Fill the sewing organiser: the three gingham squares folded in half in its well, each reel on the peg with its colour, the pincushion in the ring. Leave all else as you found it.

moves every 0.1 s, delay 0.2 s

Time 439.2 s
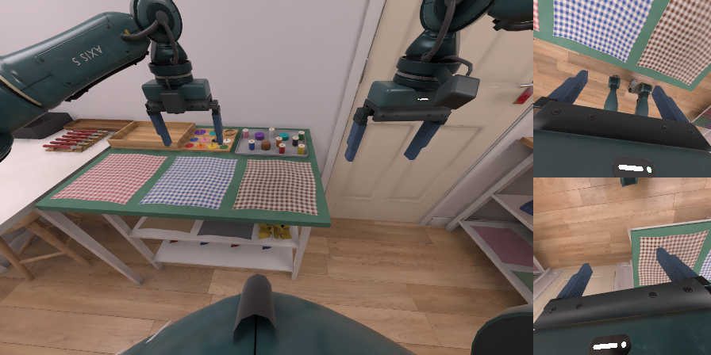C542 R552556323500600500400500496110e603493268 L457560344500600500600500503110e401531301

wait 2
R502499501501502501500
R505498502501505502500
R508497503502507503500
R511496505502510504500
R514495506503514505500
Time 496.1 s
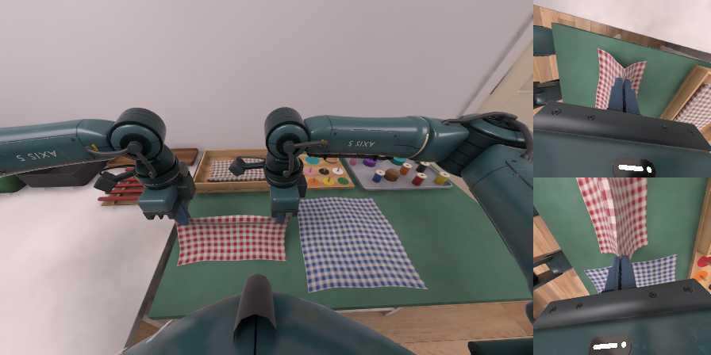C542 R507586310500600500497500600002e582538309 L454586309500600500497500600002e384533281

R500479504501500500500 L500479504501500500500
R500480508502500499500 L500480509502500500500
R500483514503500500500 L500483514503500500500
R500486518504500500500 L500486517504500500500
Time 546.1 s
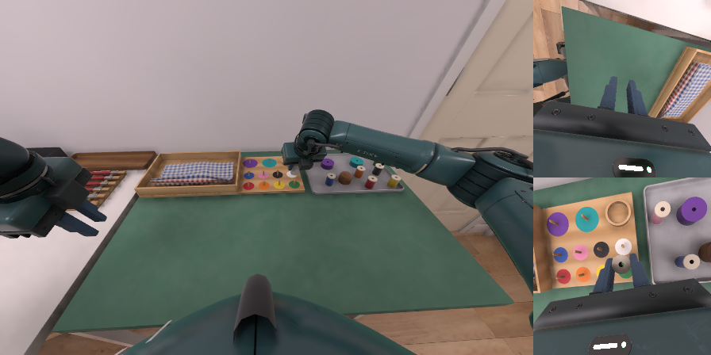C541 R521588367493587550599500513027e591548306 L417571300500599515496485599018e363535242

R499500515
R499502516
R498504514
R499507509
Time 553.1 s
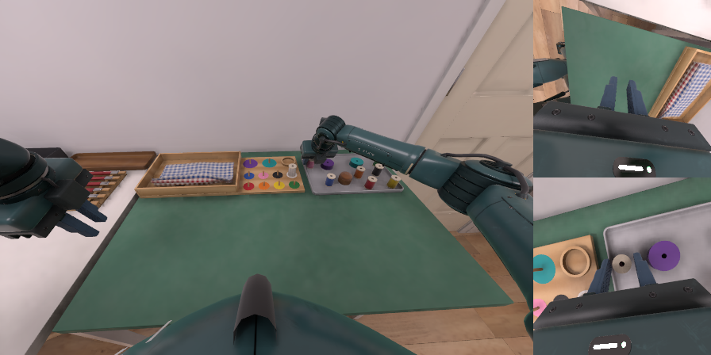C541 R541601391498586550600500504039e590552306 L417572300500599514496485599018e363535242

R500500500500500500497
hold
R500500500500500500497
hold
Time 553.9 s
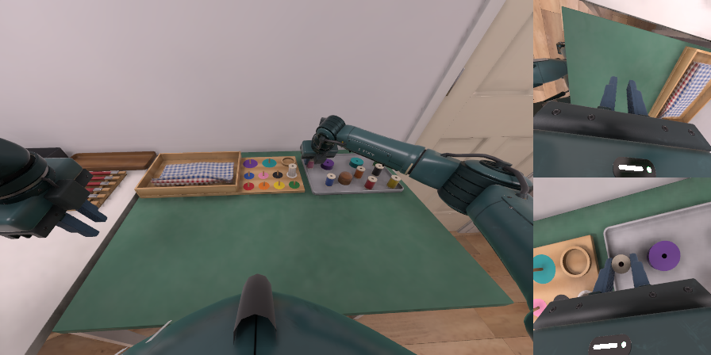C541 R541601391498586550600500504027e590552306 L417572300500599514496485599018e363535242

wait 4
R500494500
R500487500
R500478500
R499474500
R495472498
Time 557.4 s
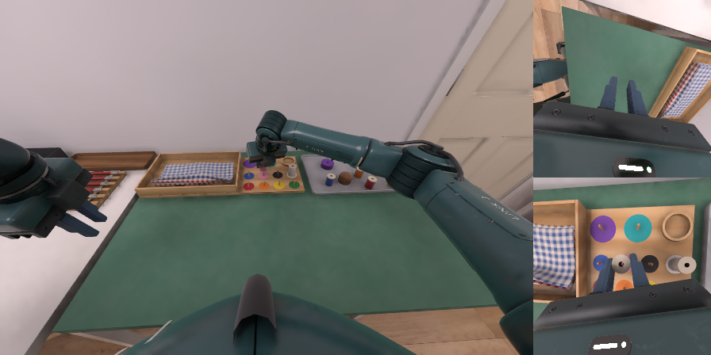C541 R495592376488587548597500525027e567550314 L417572300500599514496485599018e363535242

R500505500
R500505500
R500505500e501499500
R500505500
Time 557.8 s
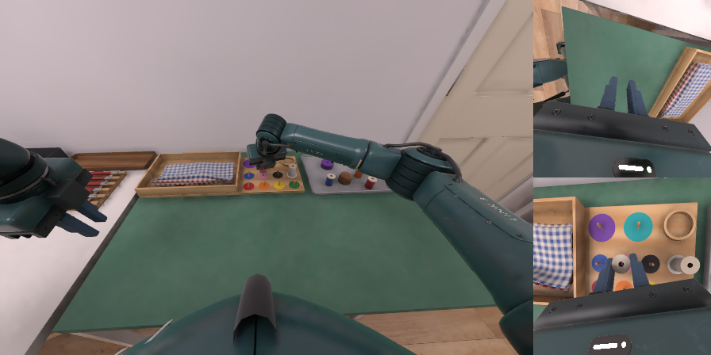C541 R495594376488587549597500525027e567550314 L417572300500599514496485599018e363535242

R501505500
R500505499
R500504500
R500504500
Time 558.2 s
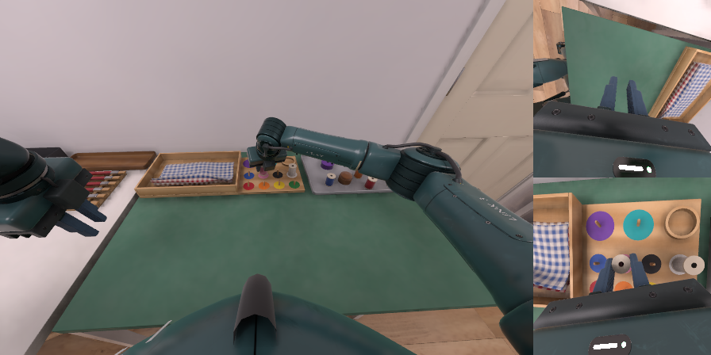C541 R495596375488587548597500525027e567550314 L417572300500599514496486599018e363535242

R500504500
hold
R500501500
hold
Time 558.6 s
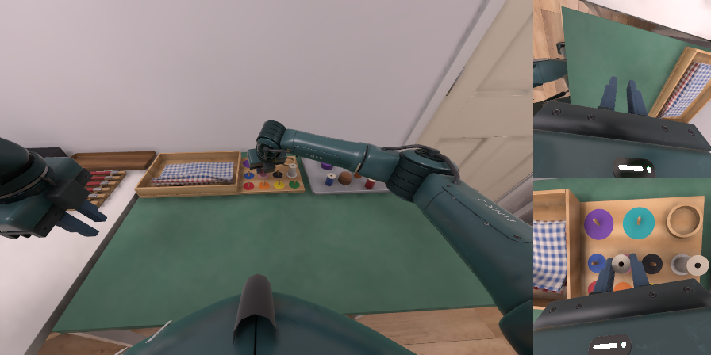C541 R495598375488587549597500525027e567551314 L417572300500599515496485599018e363535242

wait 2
R500499500500500500512
hold
R500500500
hold
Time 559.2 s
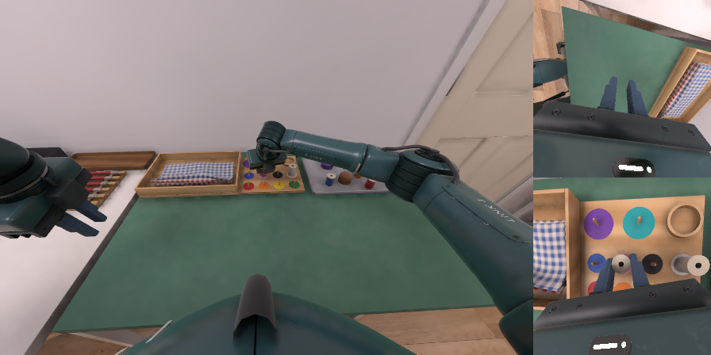C541 R495598375488587548597500525029e567552314 L417572300500599514496486599018e363535242

hold
hold
R500494500500500500524
R500487500
R501479500
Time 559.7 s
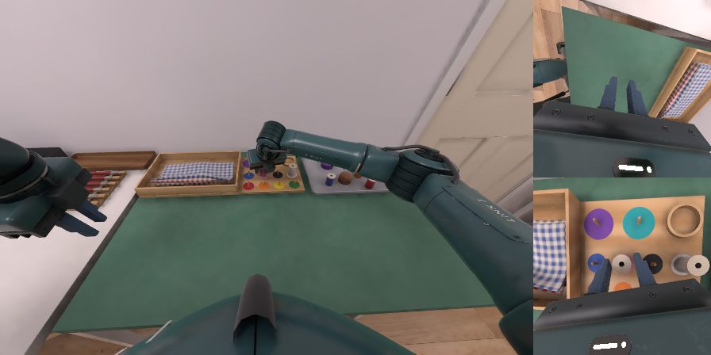C541 R495598375488587549597500525039e567552314 L417572300500599514496486599018e363535242

R503476501
R514481504500502500500
R526489508500503500500
R533495510500503500500 L501500500
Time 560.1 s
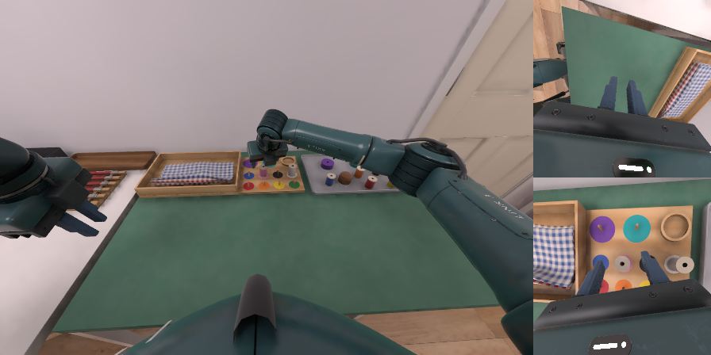C541 R496590376488587549597500525063e568548314 L417572300500599514496486599018e363535242

R534498510500504500500
R534500510500504500500
R534500510500504500500
R534500510500504500500
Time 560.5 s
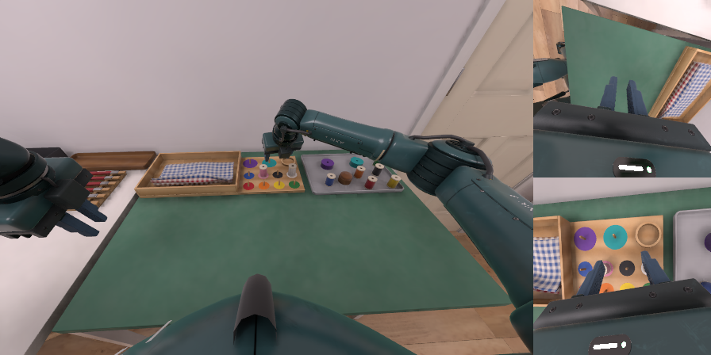C541 R509587379490586549598500520063e577546312 L417572300500599515496485599018e363535242

R534501510500504500500
R534501510499504500500
R534501510499504500500
R535502510500503500500
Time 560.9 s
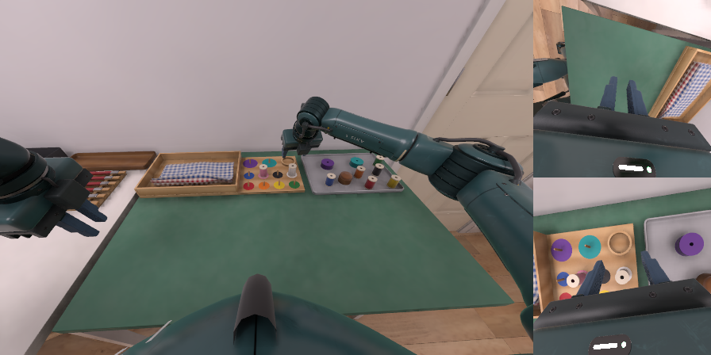C541 R524587384493586550599500514063e585546309 L417572300500599515496485599018e363535242

R535503509500503500500
R535505508500503500500
R533506507500502500500
R531506506500502500500
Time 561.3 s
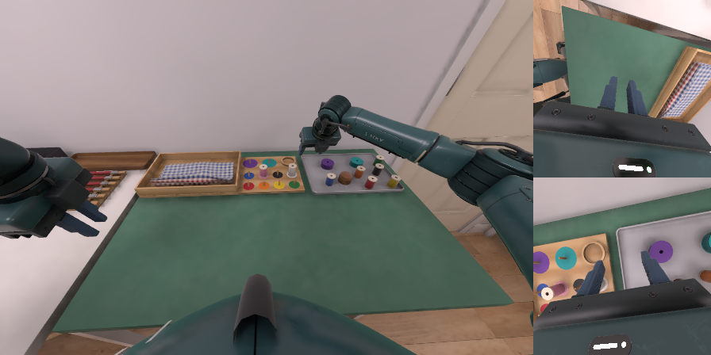C541 R540588388496587550600500509063e592547306 L417572300500599514496485599018e363535242

R528505506500502500500
R521504504
R515503503500501500500
R508501502
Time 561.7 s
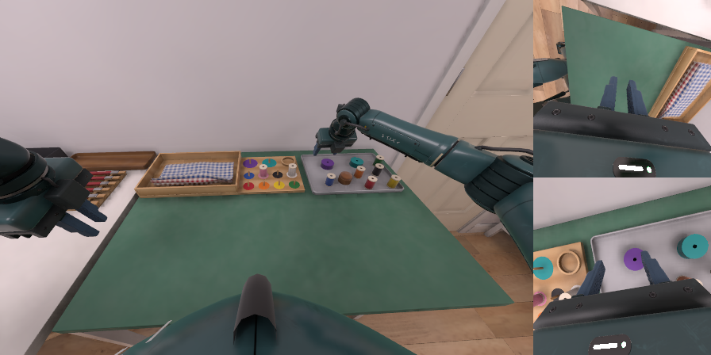C541 R553590391497587550600500505063e597548303 L417572300500599515496485599018e363535242

hold
R500500500
hold
hold
R500503500
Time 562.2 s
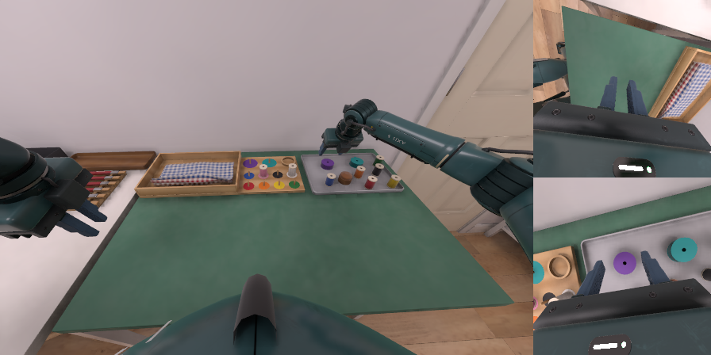C541 R557591392497587550600500505063e599548302 L417572300500599514496485599018e363535242

R500506500
R500509500
R500512500
R500514500
R500515500
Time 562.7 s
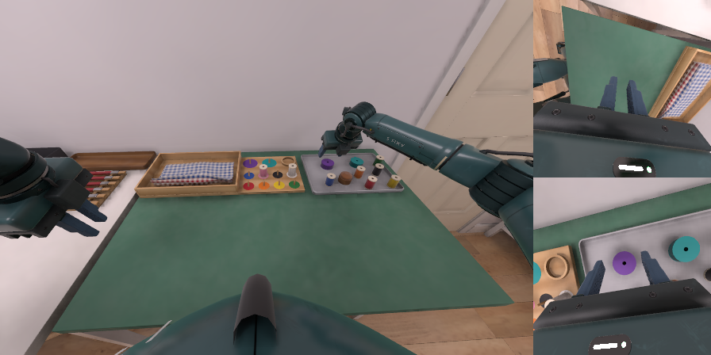C541 R558593392498587550600500504063e598549301 L417572300500599514496486599018e363535242

R500514500
R500513500
R500510500
R500507500
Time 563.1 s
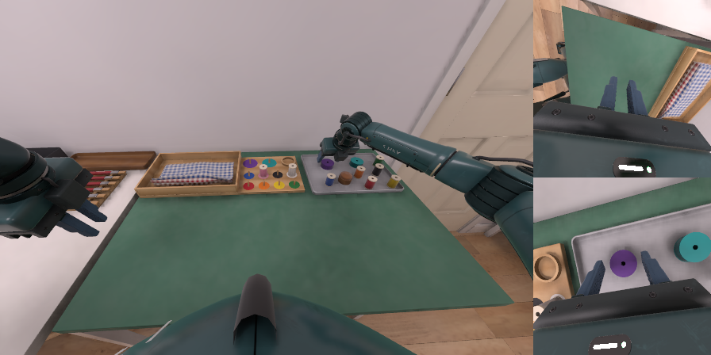C541 R557600392498587550600500504063e598552301 L417572300500599514496486599018e363535242

R500504500
hold
hold
hold
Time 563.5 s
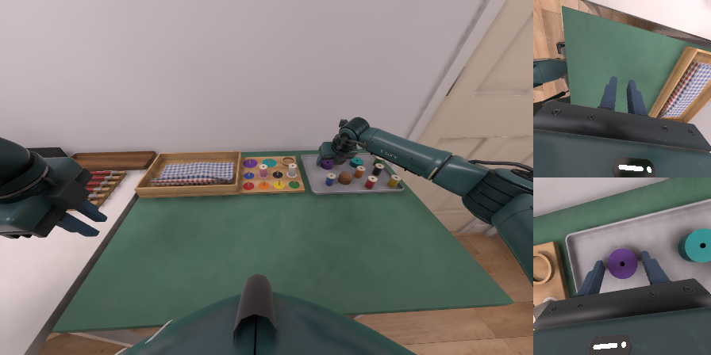C541 R558603392498587550600500504063e598553301 L417572300500599514496485599018e363535242

R500499500500500500497
hold
R500500500500500500497
hold
R500500500500500500497
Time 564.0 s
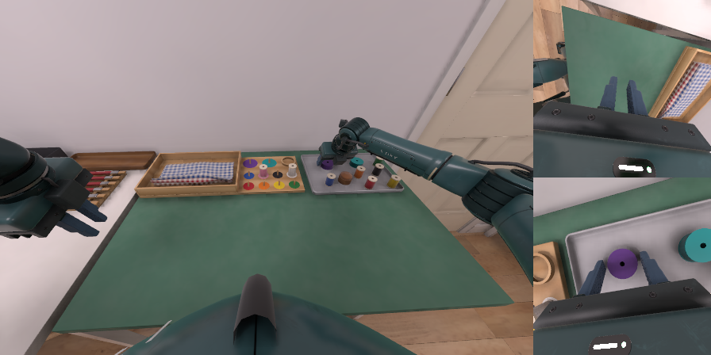C541 R557603392498587550600500504060e598553301 L417572300500599514496486599018e363535242

hold
R500500500500500500497
hold
R500500500500500500497
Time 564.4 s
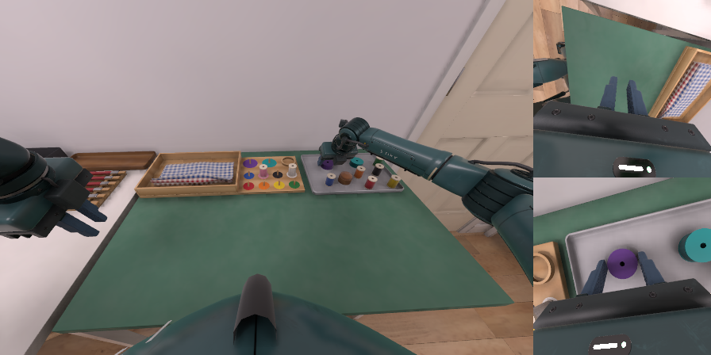C541 R558603392498587550600500504054e598553301 L417572300500599514496486599018e363535242

hold
R500500500500500500497
hold
R500500500500500500497
hold
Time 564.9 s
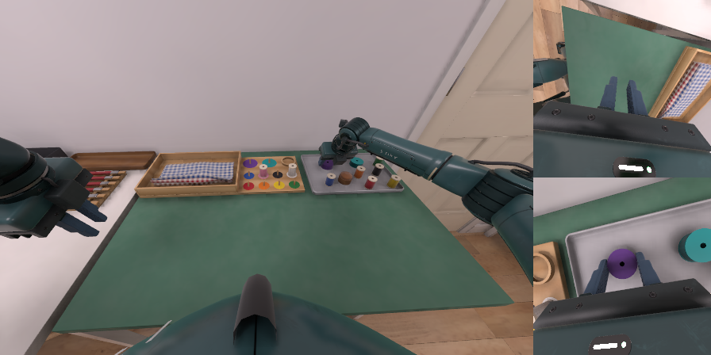C541 R558603392498587550600500504046e598553301 L417572300500599514496486599018e363535242

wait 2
R500493500
R500486500e502490501
R500477500
R498473500
R489474500500496500500
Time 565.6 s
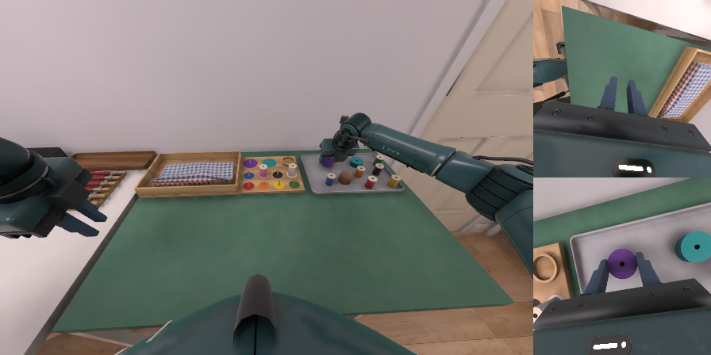C541 R557599392498587550600500505046e598551301 L417572300500599514496486599018e363535242

R477479501500491500500
R467488501500488500500
R461496500500486500500
R460500500500485500500
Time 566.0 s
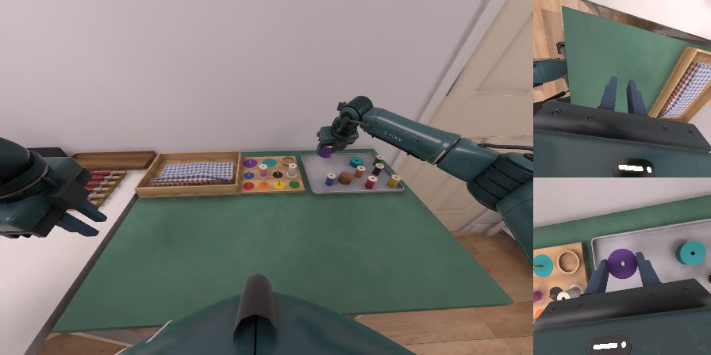C541 R551588392493587549599500513046e597546303 L417571300500599514496486599018e363535242

R460501501500485500500
R459501501500485500500
R460500500500485500500
R459500500500484500500
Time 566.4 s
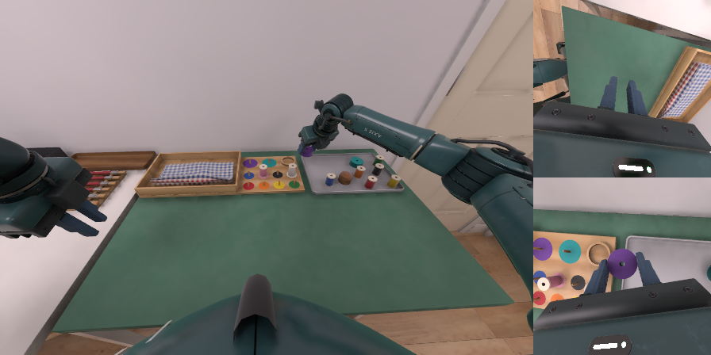C541 R533588392482587546593500535046e589547307 L417571300499599514496485599018e363535242

R459500500500484500500
R460500500501485500500
R460500500501486500500
R460500500500486500500
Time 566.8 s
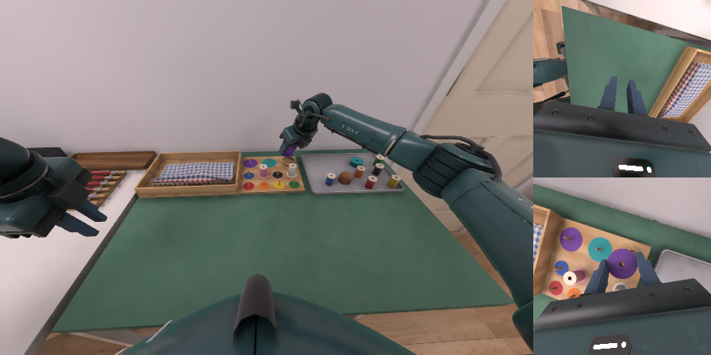C541 R515589392472587541582500557046e578547312 L417571300499599514496486599018e363535242

R460500501500486500500
R461501500500487500500
R461501500500487500500
R464501501500488500500
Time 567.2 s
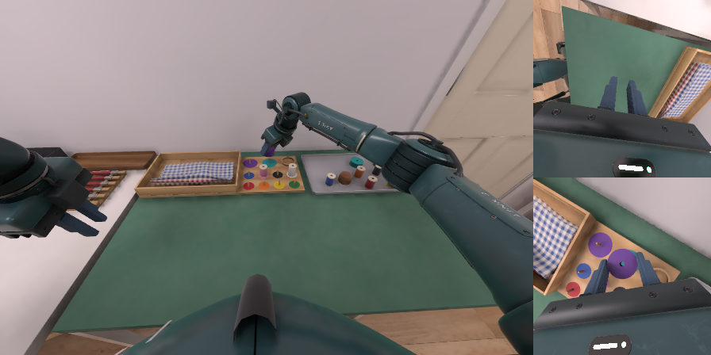C541 R497589393464587534568500573046e565547315 L417571300499599514496486599018e363535242

R469503500500490500500
R482508500501493500500
R493511501
R499508500
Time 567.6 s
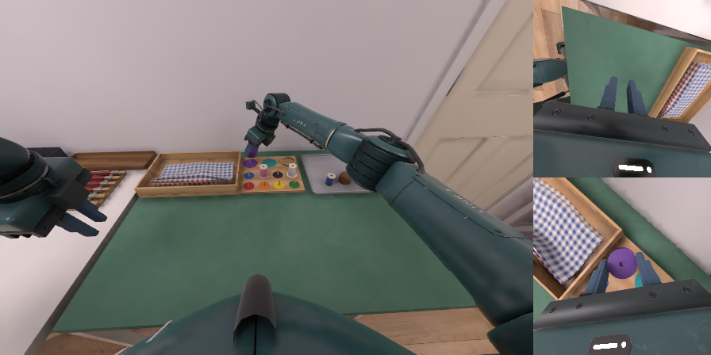C541 R482590393458587527555500584046e547545315 L417571300499599514496486599018e363535242

R500503500
hold
hold
hold
R500501500
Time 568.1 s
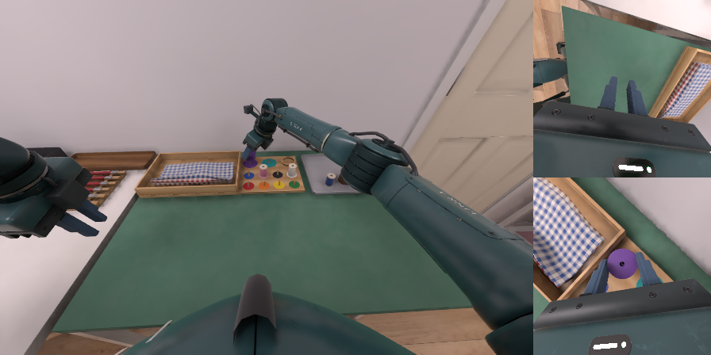C541 R481593393458587527554500584046e545547315 L417571300500599514496486599018e363535242

hold
R500503500
R500504500
R500505500
R500505500
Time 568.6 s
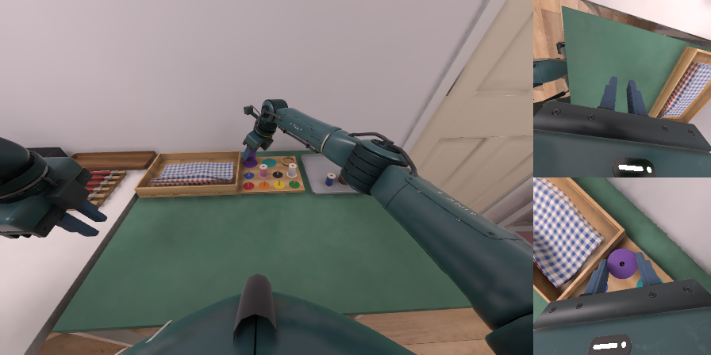C541 R481594393458587527554500584046e545547315 L417571300500599514496486599018e363535242

R500505500
R499505501
R499505500
R500505500
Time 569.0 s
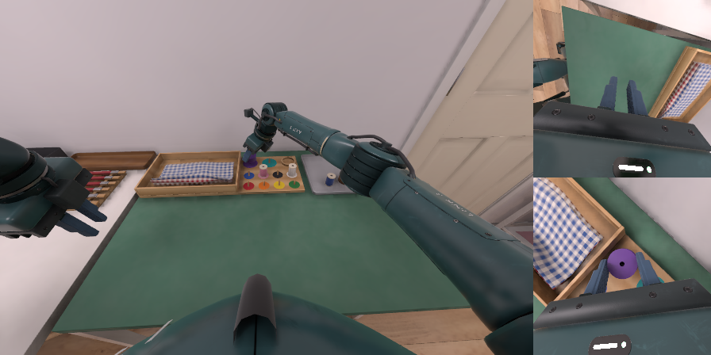C541 R481596393458587527554499584046e545548315 L417571300500599514496486599018e363535242

R501504500
R500504500
R500505500
R499504500
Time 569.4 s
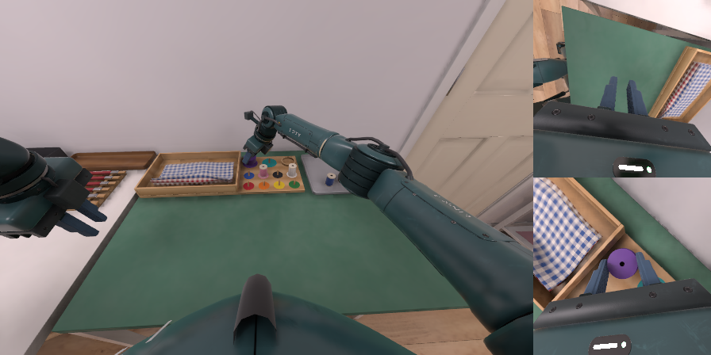C541 R481598393458587527554500584046e544549315 L417571300500599514496486599018e363535242

R500503500
R500502500
hold
hold
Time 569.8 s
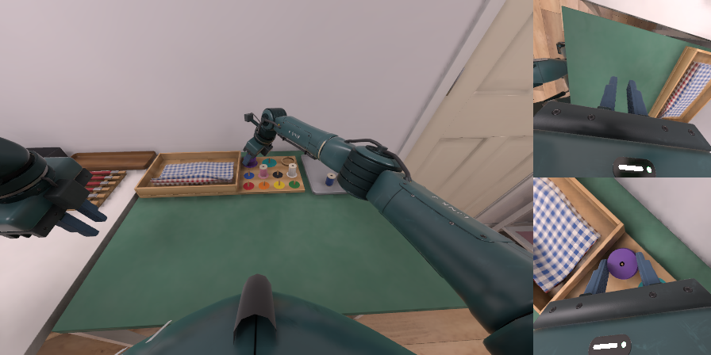C541 R481600393458587527554500584046e544550314 L417571300500599514496486599018e363535242

R500500500500500500507
hold
hold
hold
hold
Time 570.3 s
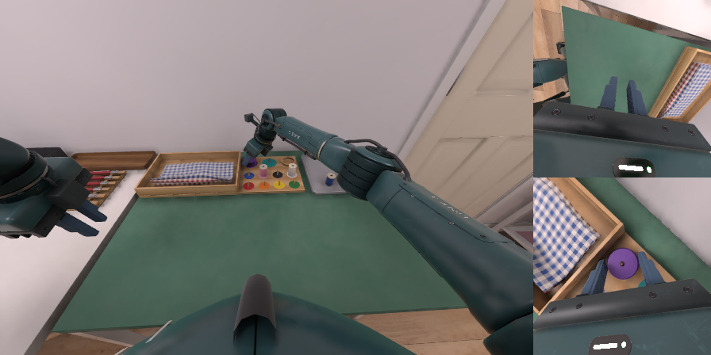C541 R481600393458587527554499584053e544550314 L417571300500599514496486599018e363535242

hold
R500494500500500500507
R500486500
R500477500
R502473500
R513476500499504500500
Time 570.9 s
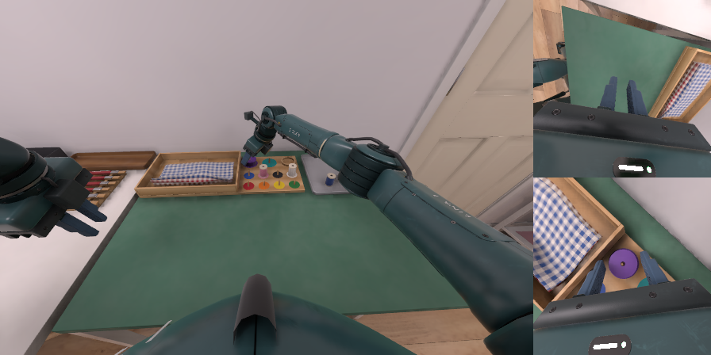C541 R481597393458587527554499584060e544549315 L417571300500599514496486599018e363535242

R525482500499507500500
R534491500500509500500
R538497500500511500500
R539500500500512501500
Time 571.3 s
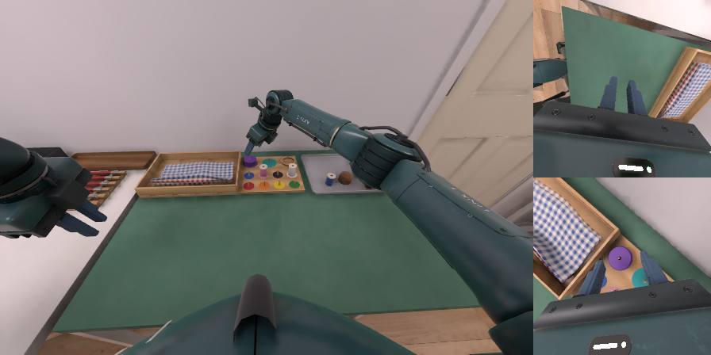C541 R487587393460587529558500581060e551545316 L417571300500599515496485599018e363535242

R540501500500512500500
R540501500500511500500
R539501500500511500500
R540500500499511500500
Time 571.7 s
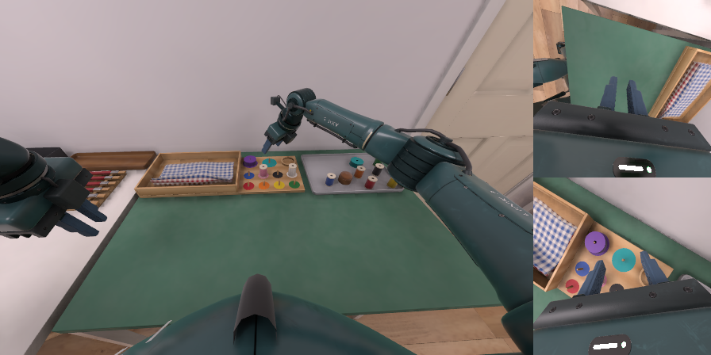C541 R504586393465586536572500569060e569546314 L417571300500599514496486599018e363535242

R540500500499511500500
R539500500500511500500
R539500500500511500500
R539499500500511500500
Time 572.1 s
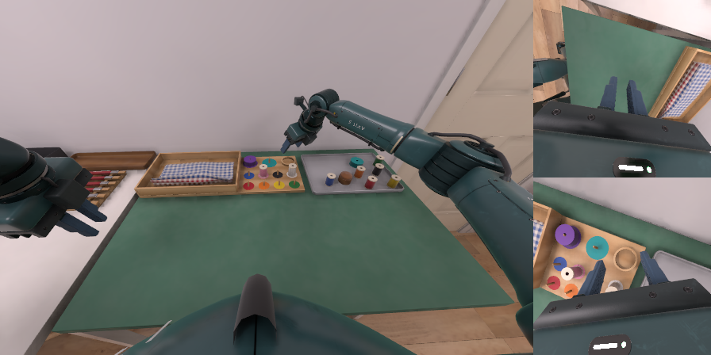C541 R522586393472587541583500556060e582546311 L417571300500599514496486599018e363535242

R540500500500511500500
R540502500500511500500
R539503501500510500500
R539504502500509500500
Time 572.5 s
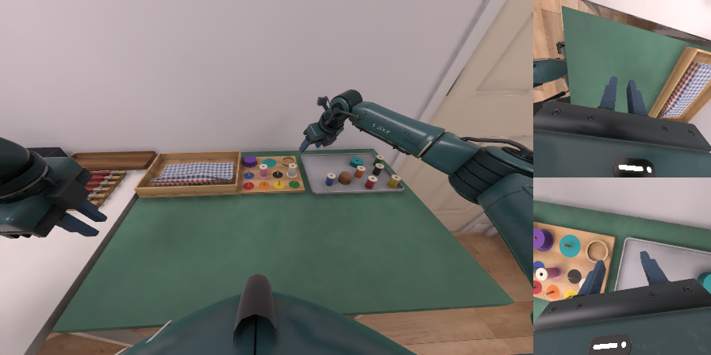C541 R540586393479586546591500541060e592546306 L417571300500599514496486599018e363535242

R539505502500509500500
R540505501500509500500
R540504501500509500500
R539504502500509500500
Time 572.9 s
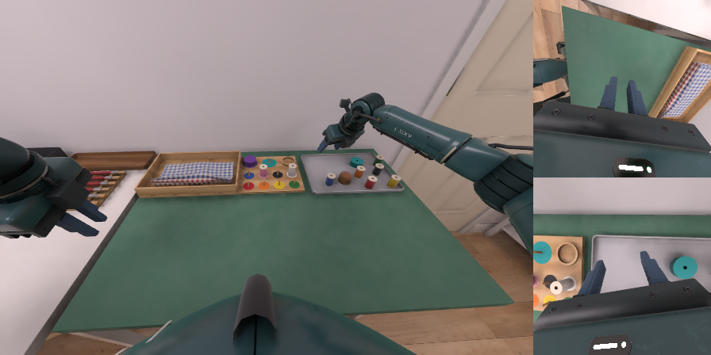C541 R557588393486586548596500527060e600546301 L417571300500599514496486599018e363535242

R539504502500509500500
R536504501500508500500
R533504501500507500500
R525503501500505500500
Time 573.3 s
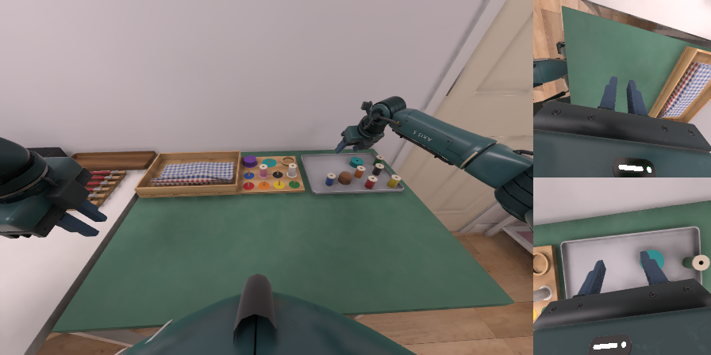C541 R575590394493586550599500514060e605547297 L417571300500599514496486599018e363535242

R518502501500504499500
R509501500
R502500500500501500500
hold
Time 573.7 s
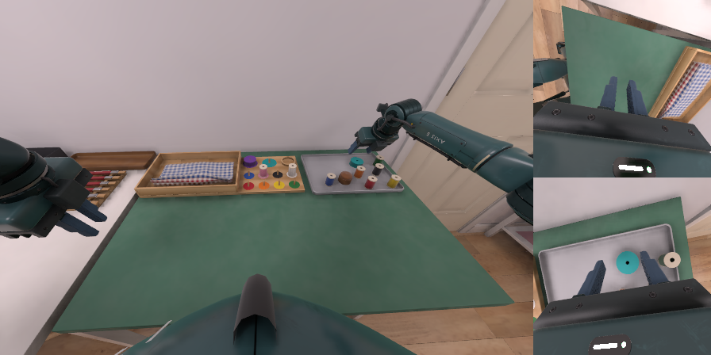C541 R586591394497586550600500505060e607547295 L417571300500599515496485599018e363535242

hold
R500503500
R500506500
R500510500
R500512500
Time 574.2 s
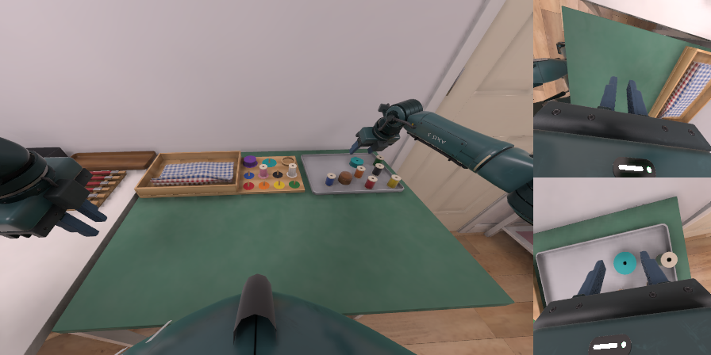C541 R587591394498586550600500504060e607547294 L417571300500599514496485599018e363535242

R500514500
R500515500
R499515500
R499513500
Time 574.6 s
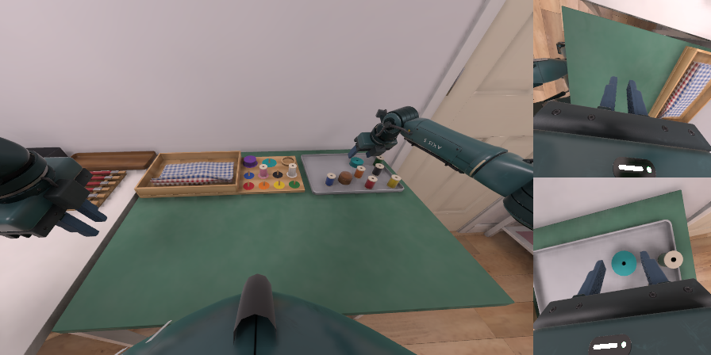C541 R587596394498586550600500504060e607549294 L417571300500599514496485599018e363535242

R500510500
R501506500
R500503500
R500501500
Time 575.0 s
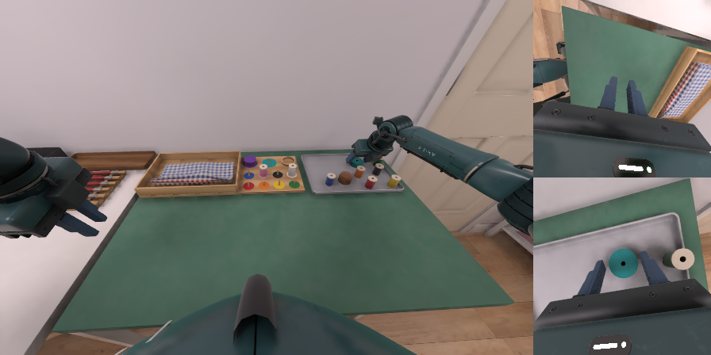C541 R587602394498586550600500504060e607551294 L417571300500599514496486599018e363535242

hold
hold
R500500500500500500497
hold
R500500500500500500497
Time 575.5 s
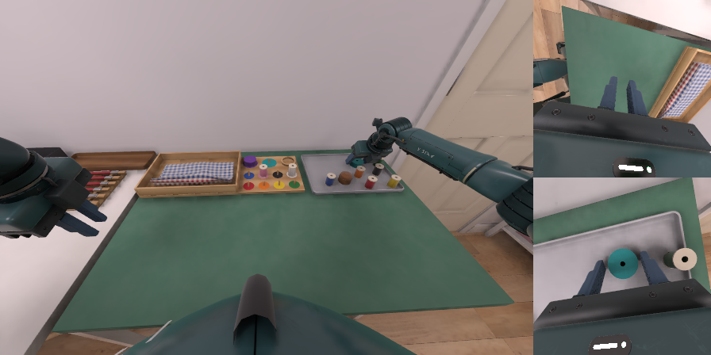C541 R587603394498586550600500504060e607552294 L417571300500599514496486599018e363535242

hold
R500500500500500500497
hold
R500500500500500500497
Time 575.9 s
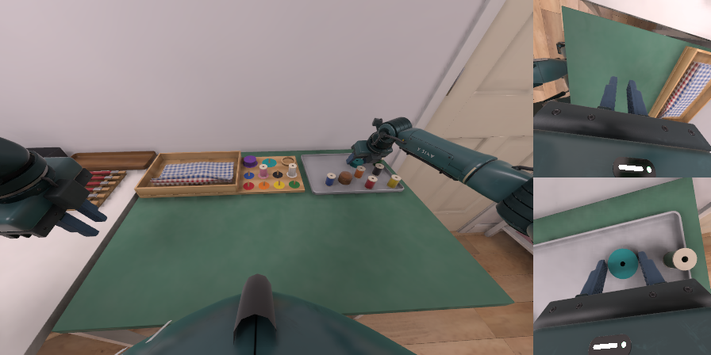C541 R587603394498586550600500504054e607552294 L417571300500599514496486599018e363535242

hold
R500500500500500500497
hold
R500500500500500500497
hold
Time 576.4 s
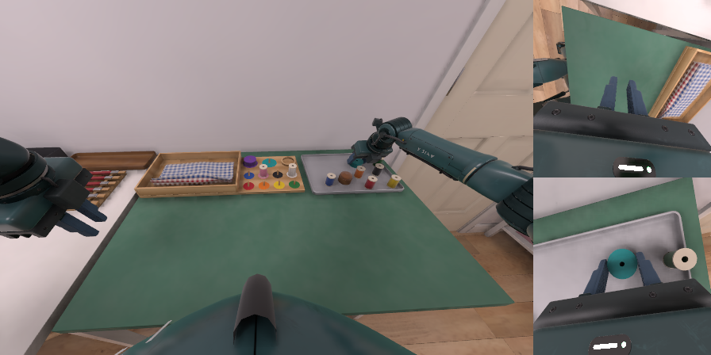C541 R587603394498586550600500504047e607552294 L417571300500599514496486599018e363535242

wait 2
R500494500
R500486500
R500478500
R498474500
R490473500500499500500
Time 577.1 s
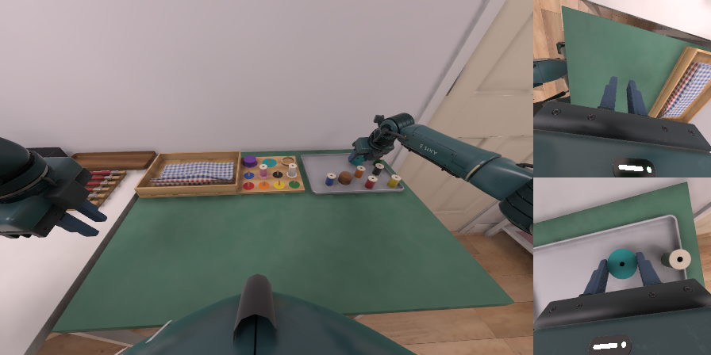C541 R587599394498586550600500504047e607551294 L417571300500599514496486599018e363535242

R481478500499498500500
R472487500499498500500
R465496500500497500500
R463501500500497500500
